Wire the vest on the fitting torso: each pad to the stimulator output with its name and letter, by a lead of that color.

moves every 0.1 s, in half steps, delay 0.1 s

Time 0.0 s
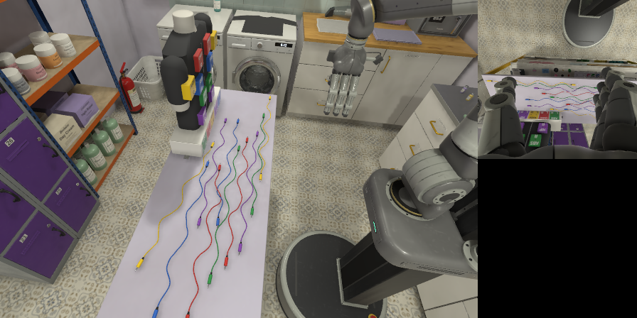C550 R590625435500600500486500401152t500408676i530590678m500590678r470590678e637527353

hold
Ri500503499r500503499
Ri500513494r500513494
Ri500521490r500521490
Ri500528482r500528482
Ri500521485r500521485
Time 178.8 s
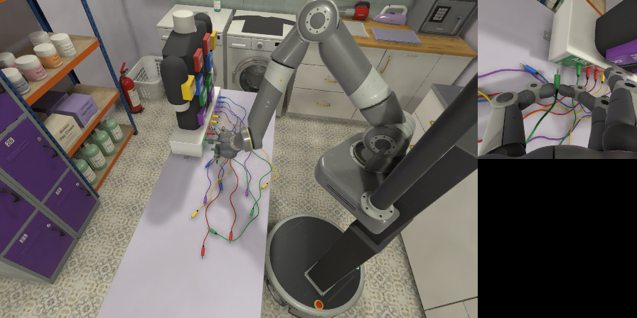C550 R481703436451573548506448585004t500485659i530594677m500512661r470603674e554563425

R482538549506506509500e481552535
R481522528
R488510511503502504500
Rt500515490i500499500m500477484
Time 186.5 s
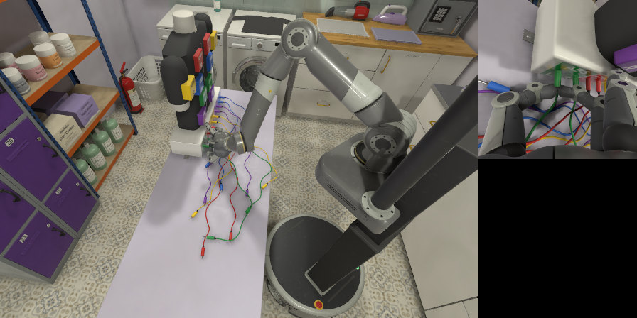C550 R472713448445567550511446583000t500487656i530603673m500509658r470596676e548579434

R504494501
hold
R502496500
hold
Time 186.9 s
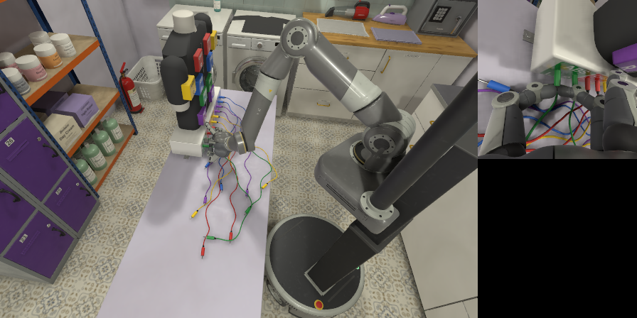C550 R473713448445566551511446583000t500487657i530603673m500509659r470594676e548578434

Rm500472480
Rt500515491m500476484r500504499
Rt500506496i500513491m500489493r500516492
Rt500497500i500520485m500503499r500524486
Rt500494501i500518486m500508501r500521487
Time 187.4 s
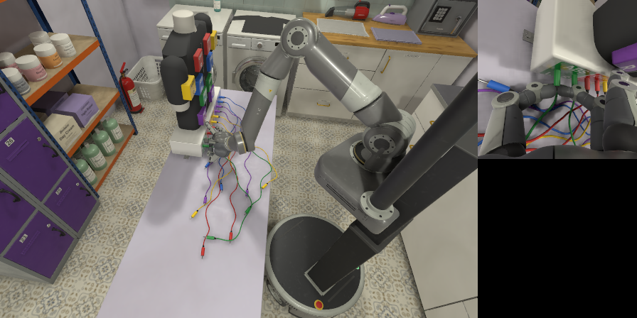C550 R473713448445566551511445583000t500486657i530607671m500509659r470603672e548578434

Rt500494501m500509501r500518487
Ri500509492
Rt500498500i500509492m500503500
hold
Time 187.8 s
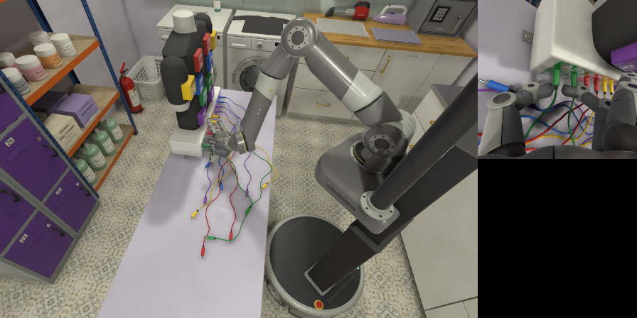C550 R473712448445566551511445583013t500481658i530618663m500517660r470623659e548578434

R507494494i500505496m500499500
R516484487502496498500i500503497
R522474469501486496500t500501500i500501499
R522466450500474492500t500501500e529456494
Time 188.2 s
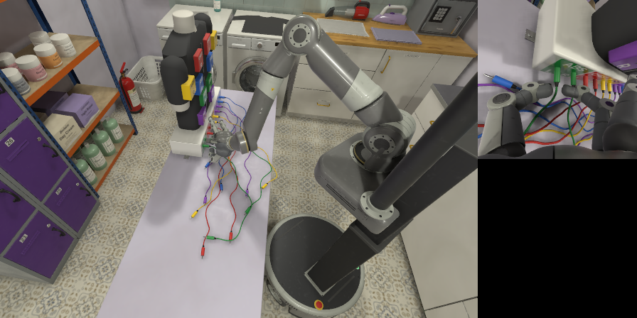C550 R474711446444566550510445583014t500480658i530624657m500517660r470625657e549576434

R518466441500468488500
R511472436499466486500
R503480436499464486500
R499484437499464486500
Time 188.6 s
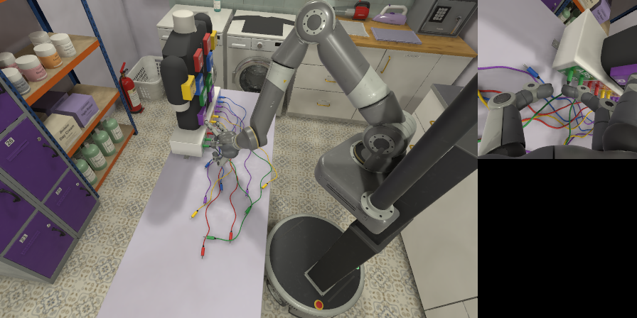C550 R478704434440571537487445582013t500481658i530625657m500517660r470625657e555566431

R496488442497464484500
R493492444494462483500
R491494449491460486500
R492498453489458486500
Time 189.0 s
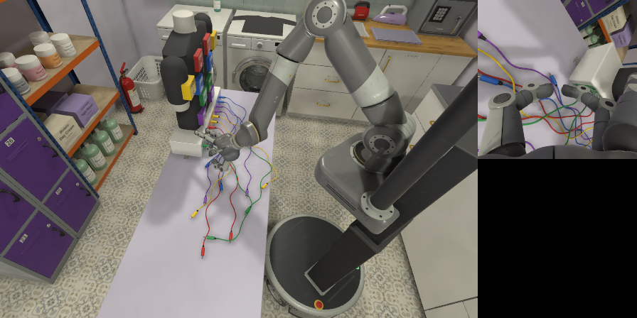C550 R477702418441579516454451574013t500481658i530625657m500517660r470625657e558559426

R491500455485458485500
R489504455481454486500
R489508457477452488500
R490508463476450491500
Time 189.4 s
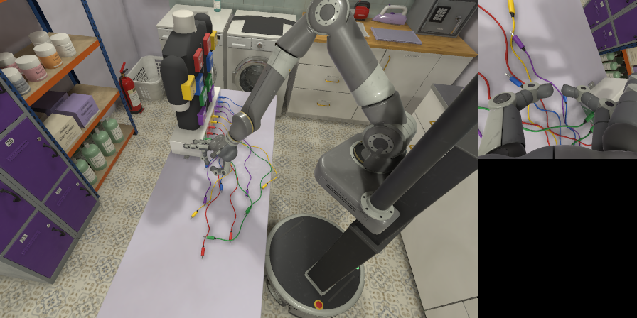C550 R475702407449585488427465558013t500481658i530625657m500517660r470625657e561559429

R491510465476450491500
R489512466476450491500
R488516464476448493500
R489518466476450493500e468580533
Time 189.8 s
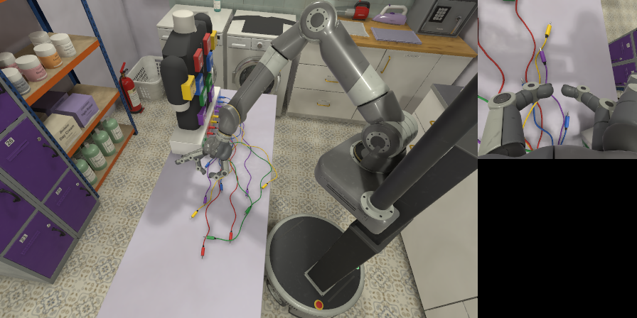C550 R474704398466584457407478531013t500481658i530625657m500517660r470625657e561570442

R491522467480456494500
R495526464487466495500
R498522472491480496500
hold
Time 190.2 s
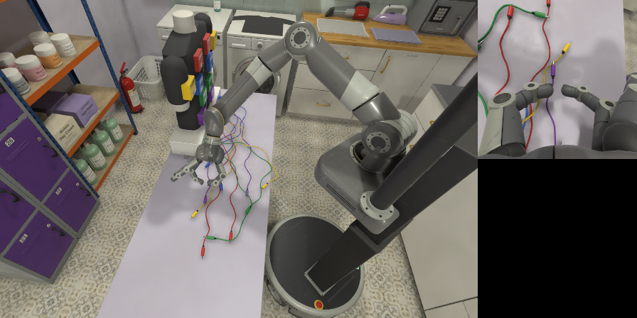C550 R473709390486578440401485504013t500481658i530625657m500517660r470625657e553585446

hold
hold
R499504496
R499522478
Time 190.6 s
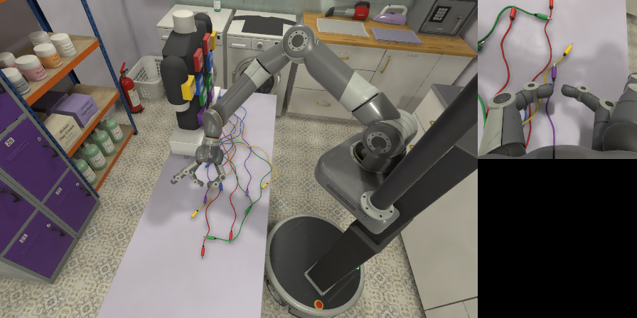C550 R473710389487578439401485503013t500481658i530625657m500517660r470625657e552588446

R500540461500498500500
R499542464
R499534478
R500524490
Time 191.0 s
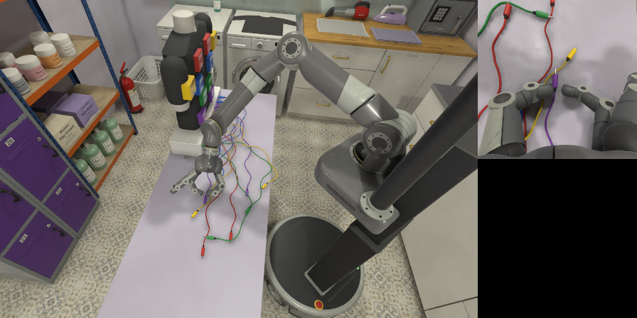C550 R472718382488578438401486502013t500481658i530625657m500517660r470625657e548593445

R502518498
R500510500
hold
Rt500499501
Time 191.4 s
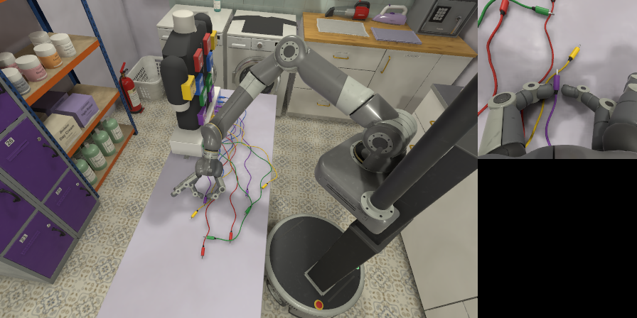C550 R473720381488578438401486502012t500481657i530625657m500517660r470625657e547595444

hold
hold
R500506502t500504501m500495500
R500508502
Rm500495500
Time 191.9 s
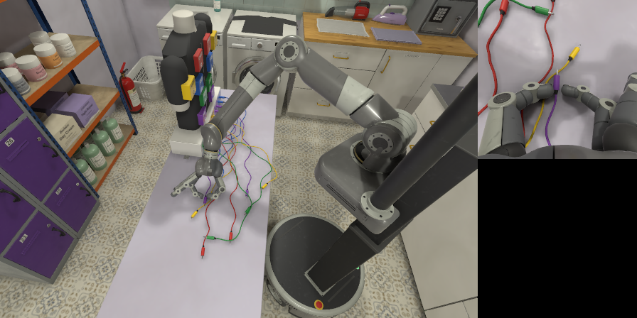C550 R473720381488578438401486502011t500481657i530625657m500516660r470625657e547595444

Rt500498501m500495500
Rm500495500
Rt500502499i500499501m500495497
Rt500511495i500496504m500485490r500497503
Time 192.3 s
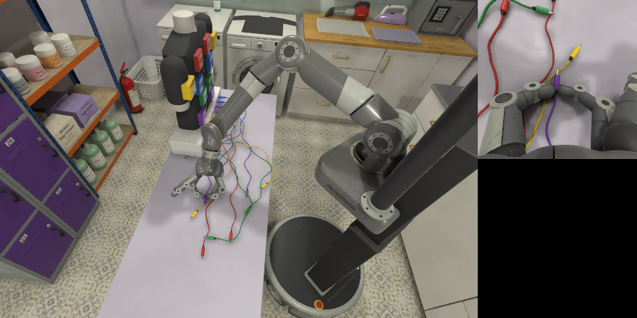C550 R473720381488578439401486502005t500483657i530625657m500511661r470625657e547595444

Rt500518491i500493506m500475482r500493506
Rt500520489i500492507m500472479r500491508
R498504500i500490508r500492507
R496488501t500520488i500492506m500471478r500492506
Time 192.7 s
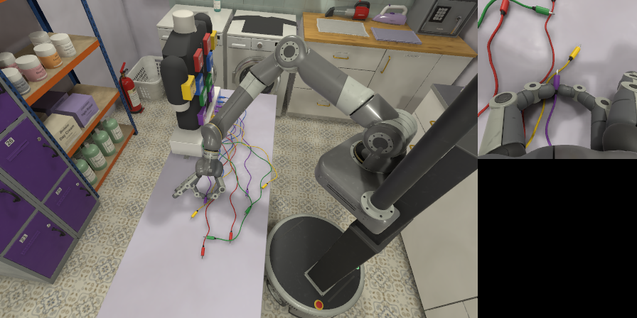C550 R473720381488578438401486502004t500483657i530619662m500511661r470621661e547595444

R496472501m500470478r500492506
R500476500t500519488i500495503m500471479r500493505
Rt500515491i500495503m500476483r500492505
R500498500t500512493i500495503m500480487
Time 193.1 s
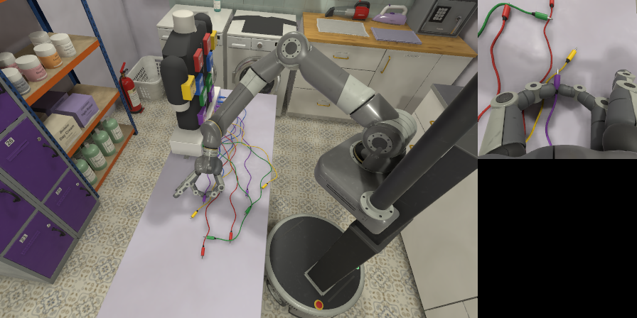C550 R472716382487578439401486502003t500485658i530610669m500511662r470611668e548592444

Rt500510495i500494504m500484490
Rt500510494i500495503r500496502
R502490500i500498501e500492502
R500476500i500502498r500497502e500476502
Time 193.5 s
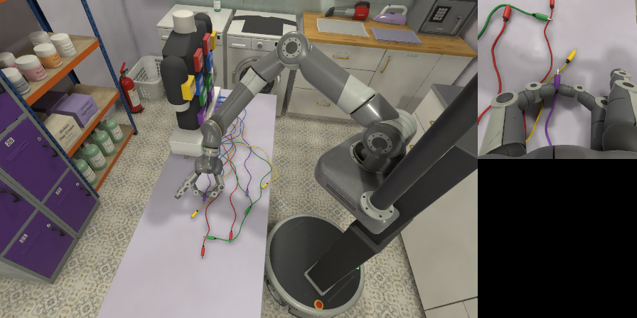C550 R472716381487578439401485502003t500485659i530603673m500511662r470604672e548592444

R500462500i500501499r500497501e500462500
R500452500i500499500e502452498
R500448500i500496502r500499500e504450497
R500456500i500496502r500497501e502458500
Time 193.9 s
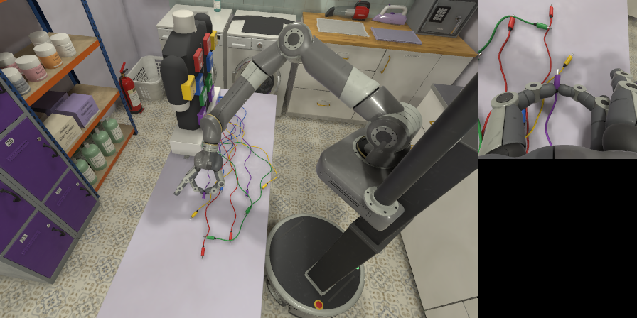C550 R472708381487578439401485502003t500485659i530603673m500511662r470599675e548585444

R502462500i500496502r500496502e500462502
R500460500e500460500
R500460500e500460500
R500460500i500497501r500498500e500460500
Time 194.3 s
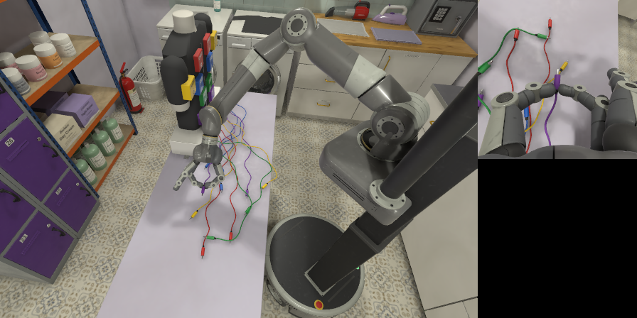C550 R472699381487578439401485502003t500485659i530599675m500511662r470596676e549575444

R500464500e498464500
R500476502e496472501
Ri500498501
R500500500
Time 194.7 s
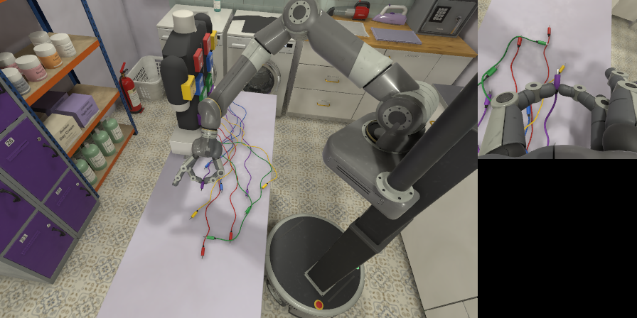C550 R472691382487578439401485502003t500485659i530596676m500511662r470594676e548567444

hold
hold
hold
R523498544500516500500
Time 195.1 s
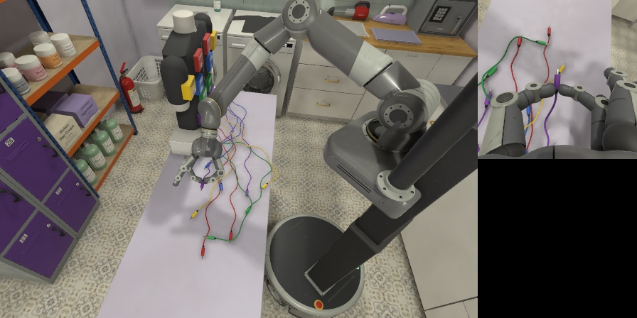C550 R472691382487578439401485502003t500485659i530594677m500511662r470594676e548567444

R543498591502532500500
R550494612500540502500t500512493m500481488
R546494611500544500500t500513492m500479487
R538496606500544500500
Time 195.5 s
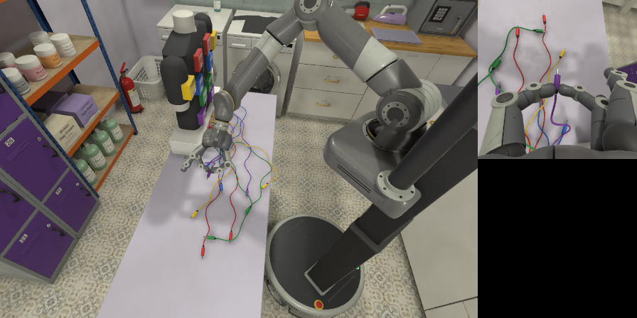C550 R479691398475578443403485521003t500485659i530594677m500511662r470594676e560563453

R535496607502544500500t500514491m500478485
R531494612502544500500m500477484
R529494612502542498500t500515490m500475483
R525494611502542500500t500517488m500473480
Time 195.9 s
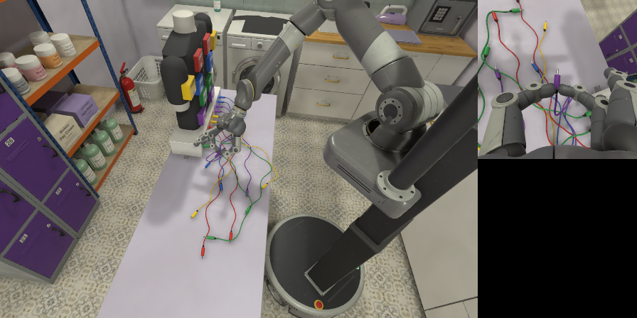C550 R486690419460579453414485549003t500485659i530594677m500511662r470594676e578559463

R521494610502542500500t500519487m500470478
R517494613502540500500t500520486m500469476
R515492613502540500500
R511492612502540500500
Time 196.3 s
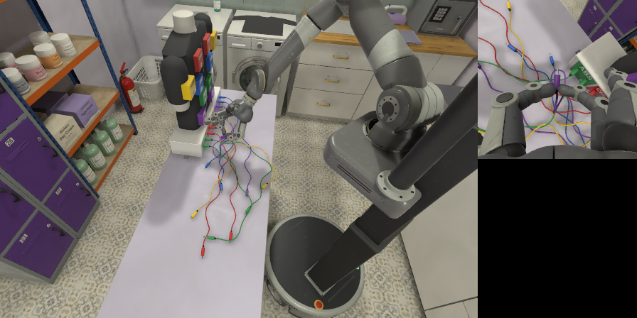C550 R491688447446579471437485576003t500485659i530594677m500511662r470594676e591557468

R509494613502540500500
R507494613502540500500
R501492614502538502500
R497492613502538502500
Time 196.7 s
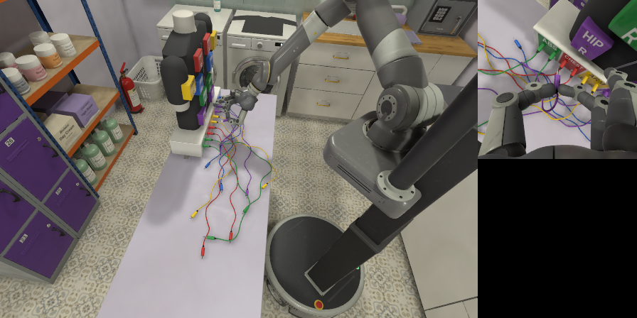C550 R493687469441580487459484590003t500485659i530594677m500512662r470594676e597556469

R495494611502538500500
R488494611502536500500
R482496610502536500500
R476498599502534500500
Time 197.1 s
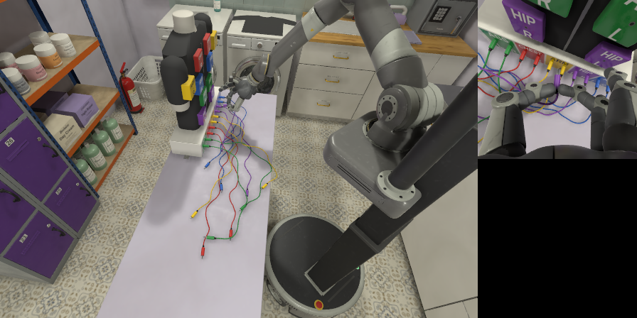C550 R492686495440580505486484598003t500485659i530594677m500511662r470594676e594557469

R470500582504528499500
R469504556504518499500
R472506530
R484506511
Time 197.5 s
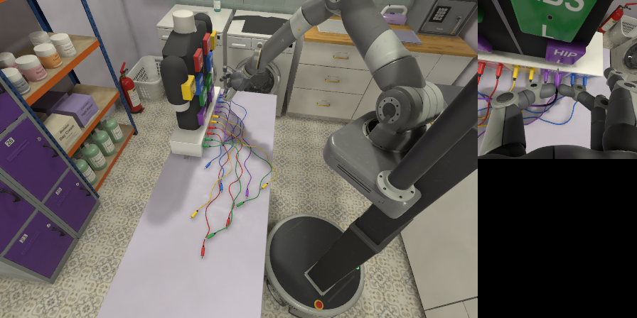C550 R486686516443580519510483598003t500485659i530594677m500511662r470594676e583559466

R495500503t500518487m500471478r500500501
Rt500515490i500497501m500475483r500497502
Rt500512492i500495502m500480487r500494503
Rt500510494i500496501m500484490r500496502
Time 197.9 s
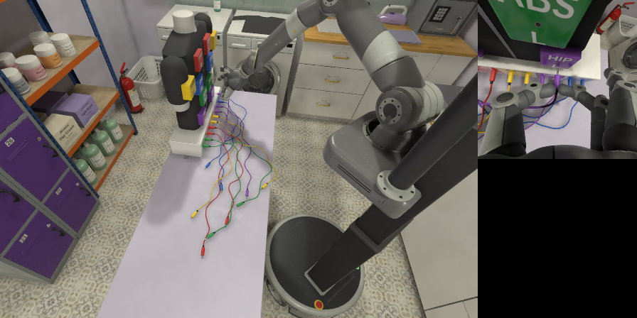C550 R484686518443580520510483598003t500485659i530594677m500511662r470594676e580560465

Ri500499500r500499500
R496500501i500502499r500503499
R490500500
R490502500i500503499r500503499
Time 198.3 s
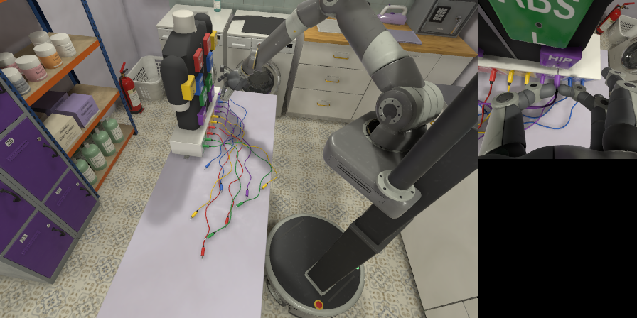C550 R484686518443580520510482598003t500485659i530591678m500511662r470591678e580560465

R494502499
R494500501
R492498502
R492500500
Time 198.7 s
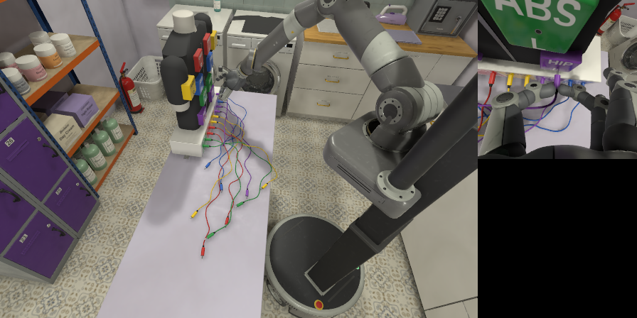C550 R482687518443580520510482598003t500485659i530593677m500511662r470594677e578561465

hold
R498500500
hold
R498500500
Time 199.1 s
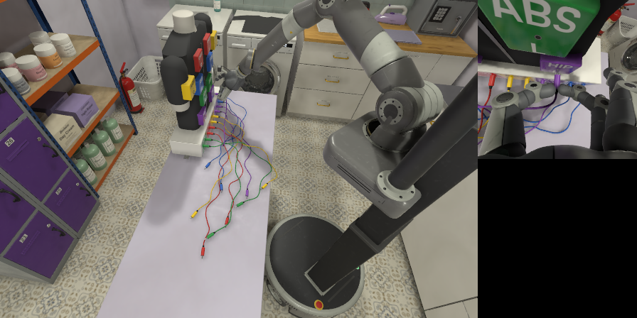C550 R481687518443580520510482598003t500485659i530593677m500511662r470594677e577561464

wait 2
R498500500500498500500t500512492i500501499m500481487r500501499
hold
R498498500498498500500t500514491m500478485
Rt500515490m500475483
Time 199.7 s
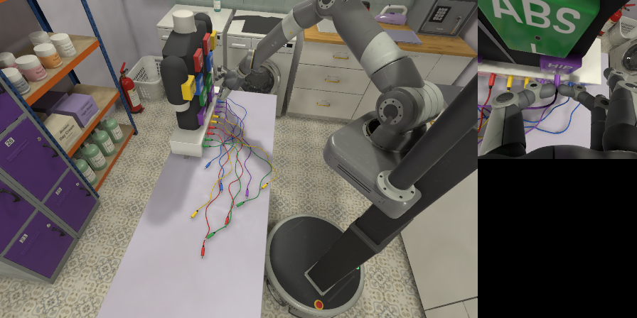C550 R481687518443580520509482598003t500485659i530594676m500511662r470594677e577562464

R496500501t500517488m500473480
Rt500519487m500471478
Rt500520486m500469476
hold
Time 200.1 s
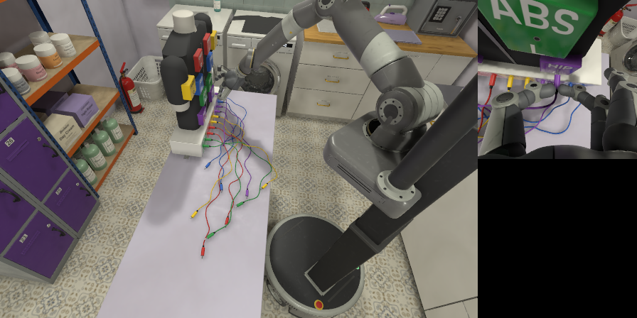C550 R480687519443580519509483598003t500485659i530594676m500511662r470594676e577562464

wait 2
R494500499
R492500500
R490500500
R490498500
R492500502
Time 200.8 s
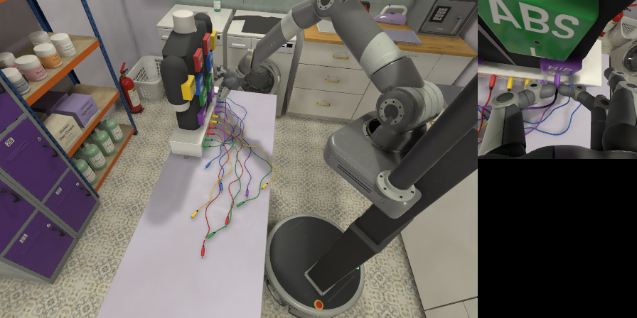C550 R479687519443580519509483598003t500485659i530594676m500512662r470594676e576562464

R492498502
hold
hold
R496500501
R500500500
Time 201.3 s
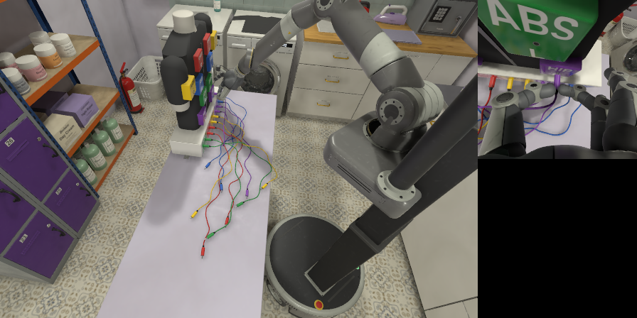C550 R479687519443580519509483598003t500485659i530594676m500512662r470594676e575562464

hold
Rt500518487i500500501m500471479r500499500
Rt500515489i500499501m500476483r500498501
Rt500512492i500496502m500480487r500497502
Rt500508495i500497501m500487492r500498501
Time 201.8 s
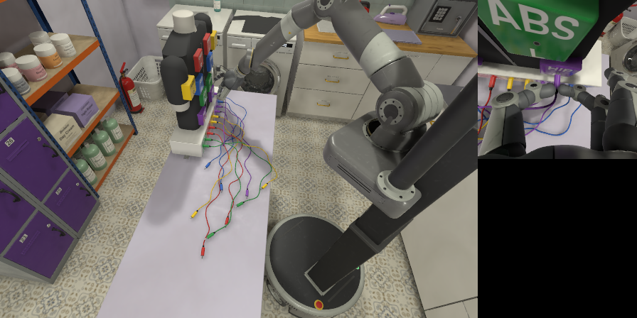C550 R479687519443580519509483598003t500485659i530594677m500511662r470593677e576562464

Rt500503498i500501500m500495497r500500499
Rt500499500i500503499m500501500r500502499
Rt500498500m500502500r500502499
Rt500496500m500504500
Rt500495500m500505500
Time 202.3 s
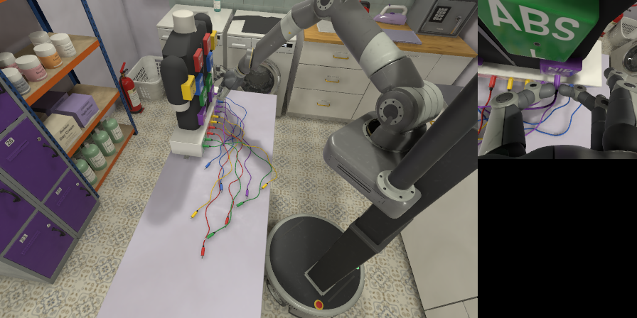C550 R479687519443580519509483598005t500483659i530594677m500512662r470594676e576562464

Rt500495499i500515492m500505499r500514493
Rt500499499i500519490r500517491
Ri500519489r500522488
Ri500514490m500500499r500519487
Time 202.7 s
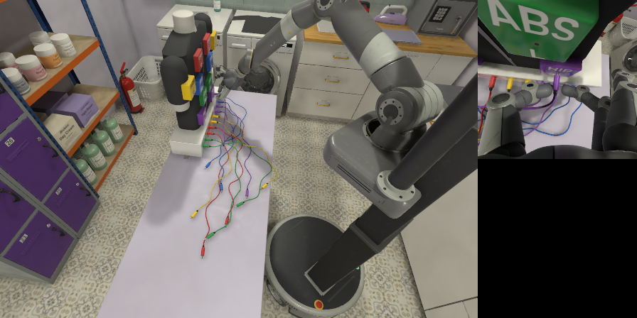C550 R479687519443580519509483598014t500479658i530610669m500517661r470606670e576562464

Rr500514490
R502506502500502502500i500506495r500506495
R506512501501504504500i500506495r500505496
R509514502501504504500r500503497
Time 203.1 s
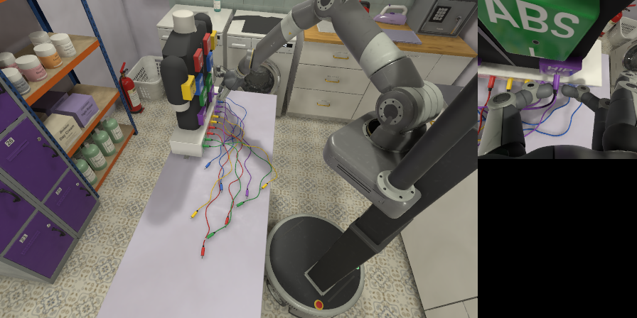C550 R479688519442579520510483598013t500480658i530616664m500517660r470622659e576563464

R507512503501504504500i500505496
R504508499501502504500i500505496r500502498
Ri500505496r500504496
Ri500505496
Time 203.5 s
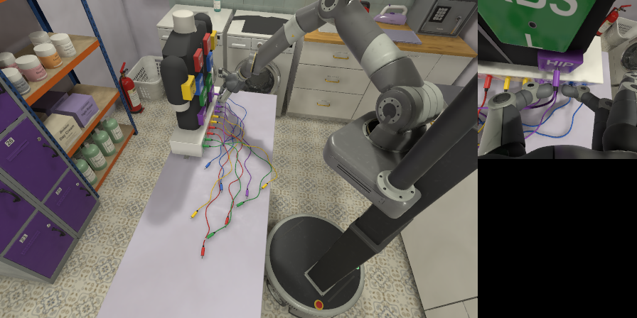C550 R481690519441577521513483598013t500480658i530621661m500517660r470622660e581566468

Rr500504496
Rt500504500m500496500r500503497
Rt500505500m500495500
Rm500495500
Rt500499500m500495500
